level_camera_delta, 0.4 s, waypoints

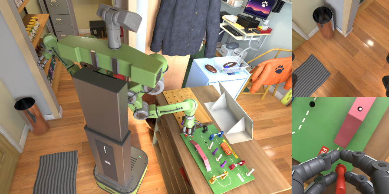R 369 1004 675, 20 97 -16, -64 0 -77, 0, tips 18 -7 146, 18 6 146, -18 12 146, -18 -12 146. L -698 779 1128, -41 87 28, 56 0 83, 126, tips 18 74 147, 18 -74 147, -18 -74 147, -18 74 147. Base. Camera 1093, 4 70 71, 100 -6 0

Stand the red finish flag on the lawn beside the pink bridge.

R503515501501497502500t500502499i500497499m500495498r500505498 L500500500 B500500500
